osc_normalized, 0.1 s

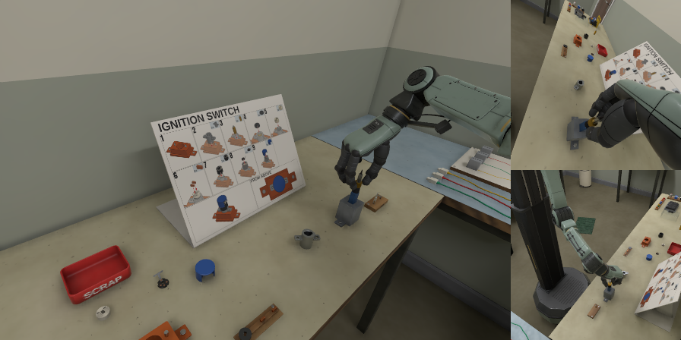R 586 -154 128, -3 -5 -100, 48 87 -6, 21, tips 19 36 148, 31 76 150, 8 77 149, -13 49 77. Base. Camera 320 458 508, 63 -58 -52, -65 -76 7

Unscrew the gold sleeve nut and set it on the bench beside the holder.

[-0.001, 0.002, -0.001, 0.002, 0.006, -0.241, 0.63, 0.000, 0.000, 0.000, 0.000, 0.000, 0.000, 0.000, 0.000, 0.000, 0.000, 0.000, 0.000, 0.000, 0.000, 0.000]
